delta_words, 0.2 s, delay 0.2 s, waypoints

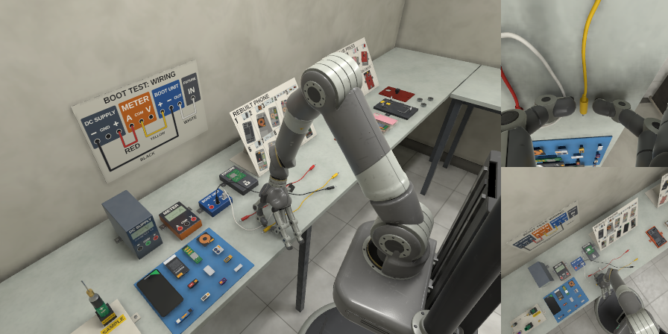R 11 893 740, -20 94 -28, 67 -8 -73, 21, tips 0 -24 158, 30 123 159, 0 21 160, -30 122 159. Base. Camera 1721, -4 63 77, 100 6 0

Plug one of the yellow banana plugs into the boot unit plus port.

R down 5 cw 1 close 1t500500500i500501499m500501500r500502498 B501500500
